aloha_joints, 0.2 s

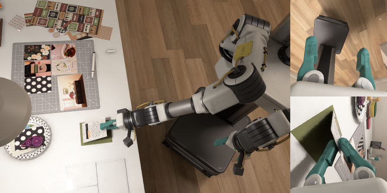R joints -18 69 -37 100 40 -25 -70, 556 -403 52, 58 -64 -50, 34 -37 87, 0. L joints -29 22 1 109 -1 48 30, 403 -14 177, 0 0 -100, 0 -100 0, 72. Torso joints 618. Camera 795 -218 963, -43 -14 -89, -57 80 15
[-0.498, 0.392, 0.018, 1.911, -0.010, 0.840, 0.522, 1.00, -0.311, 1.202, -0.653, 1.746, 0.690, -0.430, -1.228, 0.00, 0.618]

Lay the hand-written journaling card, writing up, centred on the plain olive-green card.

[-0.498, 0.392, 0.018, 1.911, -0.010, 0.839, 0.522, 1.00, -0.312, 1.205, -0.653, 1.744, 0.693, -0.429, -1.229, 0.56, 0.618]
